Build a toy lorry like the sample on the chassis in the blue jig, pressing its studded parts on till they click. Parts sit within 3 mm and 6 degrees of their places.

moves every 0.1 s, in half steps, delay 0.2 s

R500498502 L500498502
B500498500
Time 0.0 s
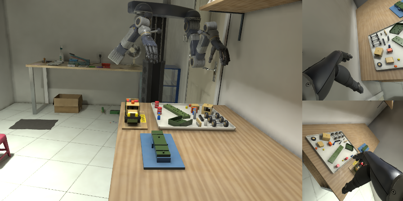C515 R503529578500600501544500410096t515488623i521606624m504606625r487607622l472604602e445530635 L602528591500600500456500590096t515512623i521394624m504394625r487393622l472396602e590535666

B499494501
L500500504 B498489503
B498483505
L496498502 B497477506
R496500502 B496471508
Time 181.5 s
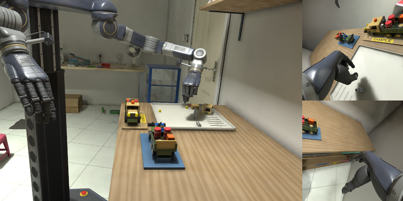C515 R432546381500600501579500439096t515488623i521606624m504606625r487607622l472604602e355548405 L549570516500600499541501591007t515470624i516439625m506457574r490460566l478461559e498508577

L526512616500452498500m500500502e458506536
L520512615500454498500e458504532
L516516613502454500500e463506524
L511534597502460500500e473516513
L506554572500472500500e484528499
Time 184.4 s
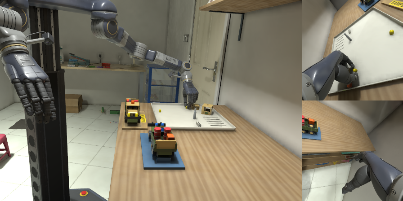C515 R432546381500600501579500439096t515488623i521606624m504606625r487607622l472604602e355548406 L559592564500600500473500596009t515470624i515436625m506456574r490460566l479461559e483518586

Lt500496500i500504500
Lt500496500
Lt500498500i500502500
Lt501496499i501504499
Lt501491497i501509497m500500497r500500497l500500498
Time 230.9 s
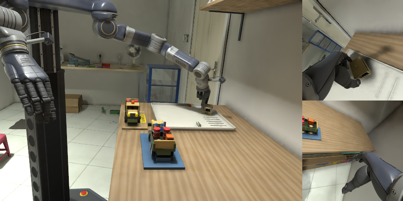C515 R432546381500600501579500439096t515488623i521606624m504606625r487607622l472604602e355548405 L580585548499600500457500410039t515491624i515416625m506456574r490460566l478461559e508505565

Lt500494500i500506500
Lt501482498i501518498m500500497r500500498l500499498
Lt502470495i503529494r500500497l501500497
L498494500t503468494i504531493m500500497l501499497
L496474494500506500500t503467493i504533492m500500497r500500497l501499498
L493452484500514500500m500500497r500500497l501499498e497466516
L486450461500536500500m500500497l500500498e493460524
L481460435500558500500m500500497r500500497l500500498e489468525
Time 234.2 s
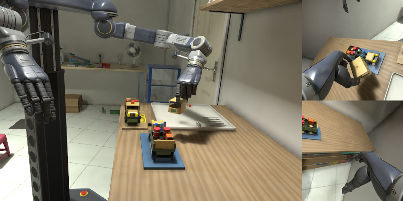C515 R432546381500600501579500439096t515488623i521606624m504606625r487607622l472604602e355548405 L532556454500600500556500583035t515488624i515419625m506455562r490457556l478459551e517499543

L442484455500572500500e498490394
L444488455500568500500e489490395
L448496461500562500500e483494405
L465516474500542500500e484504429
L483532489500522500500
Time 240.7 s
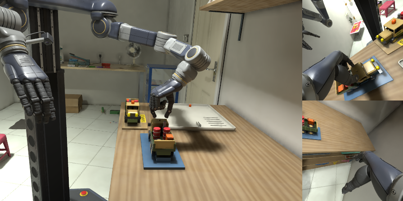C515 R432546381500600501579500439096t515488623i521606624m504606625r487607622l472604602e355548405 L512565442501600500600499508014t515476624i515435626m506457574r490460566l479461559e516503512

Lt500498500i500502500m500500501r501500500l500501500
Lt501493498i501507498m500500499r500500499
Lt502484495i503514495m500500497r500500498l500500498
Lt500499500i500501500m499500500r499500500l500499500
L498500502t500493498i500505498m500500499r500500499l500499499
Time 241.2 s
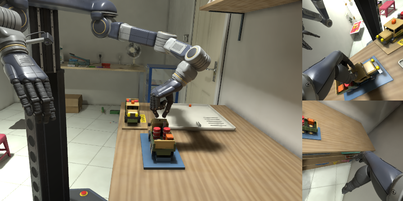C515 R432546381500600501579500439096t515488623i521606624m504606625r487607622l472604602e355548405 L512565442501600500600499508003t515467624i516443625m506457574r490460566l479461559e516503512

L498510500t499506503i498490503m500500502r500500502l501500502
L498522500500502502500t499505502r500500501
L498526502
L498524502
L498528502
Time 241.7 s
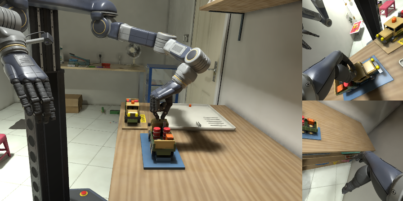C515 R432546381500600501579500439096t515488623i521606624m504606625r487607622l472604602e355548405 L512568441500600500600500508000t515465624i516442625m506456574r490460566l479461559e516504511

L500536502i499496501
L500542502
L500544502t499501501i498495501
Li498494501
L502542502500500502500t499501501i498493502
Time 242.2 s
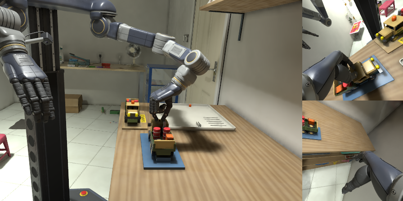C515 R431546382500600501579500439096t515488623i521606624m504606625r487607622l472604602e355548405 L511569441500600500600500508002t515467624i516443625m506456574r490460566l479461560e515505510

L500532502i498493502
L500520502i498493502e500502500
L500504502t500503501i498492502e502494500
L498492502i498492502e502496504
L498490502t500504501i498492502
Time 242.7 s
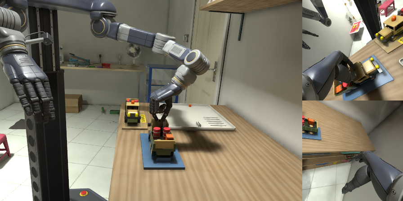C515 R432546381500600501579500439096t515488623i521606624m504606625r487607622l472604602e355548405 L512569441500600500600500508001t515465624i516442625m506456574r490460566l479461560e516505510

Lt500501500i499496500
Lt500499500i500503499
Li501505499
L498494502t500503499i500500499
L500474504500498500500
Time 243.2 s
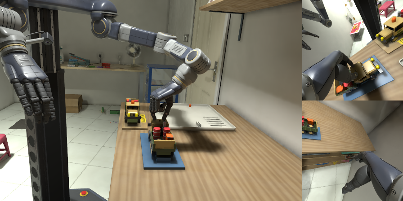C515 R432546381500600501579500439096t515488623i521606624m504606625r487607622l472604602e355548405 L511567441500600500600500508007t515468625i515435626m506456574r490460566l479461560e516504511

L506454508500494500500t500504500
L528456532500472500500
L553470557500450500500i500499500e515486589
L570492574498436500500
L574510580500432500500
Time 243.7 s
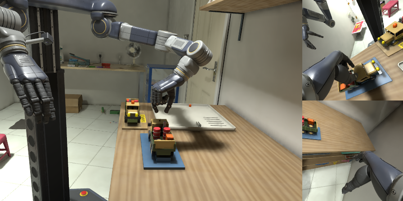C515 R432546381500600501579501439096t515488623i521606624m504606625r487607622l472604602e355548405 L514560444500600500599500517010t515472624i515436625m506456574r490460566l479461560e518501516

L572518584500430500500e488514610
L568518586500430500500e478508611
L563518589500430500500e468510608
L561518591500432500500e463510598
L559518595500432500500e455508594
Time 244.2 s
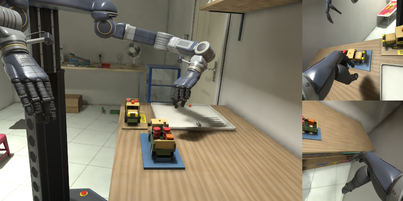C515 R432546381500600501579501439096t515488623i521606624m504606625r487607622l472604602e355548406 L534562466500600500569500573011t515472625i515435625m506456574r490460566l479461560e516502548

L557518599500432500500e451508586
L553518601500432498500e448504579
L549516603500430498500e446498573
L544516606500430500500e445496565
L540516608500432500500e445494557
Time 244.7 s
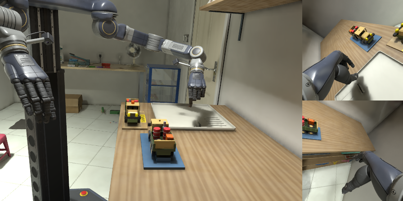C515 R432546381500600501579500439096t515488623i521606624m504606625r487607622l472604602e355548405 L550567492500600499510501600011t515472625i515435625m506456574r490460566l479461560e503505573

L536518608500432500500e445492551
L532518610502430500500e448488545
L528516614502430500500e452478540
L524516615500430498500e458470534
L520516615500430498500e462468528
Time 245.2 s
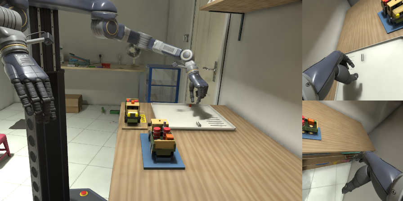C515 R432546381500600501579500439096t515488623i521606624m504606625r487607622l472604602e355548405 L561572522500600500446500584011t515472625i515435625m506456574r490460566l479461560e488503588

L516516615500432500500e475464519
L510516617500432500500e483458513
L504518616502430500500e481468511
L500522610500434500500e488488507
L501528596500442500500
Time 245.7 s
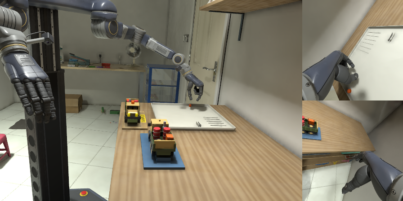C515 R432546381500600501579500439096t515488623i521606624m504606625r487607622l472604602e355548405 L566577554500600499406500534011t515472625i515435625m506456574r490460566l479461560e478494595

L499536564500462500500
L499536528500482500500
L500524508
L500506500502498500500
hold
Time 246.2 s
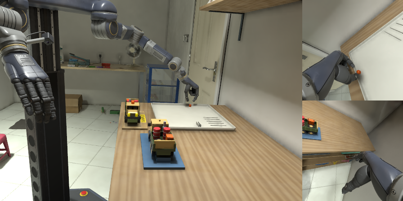C515 R432546381500600500579500439096t515488623i521606624m504606625r487607622l472604602e355548405 L567586575500600499400500491011t515472625i515435625m506456574r490460566l479461560e476496596

hold
hold
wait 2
L496498498
hold
hold
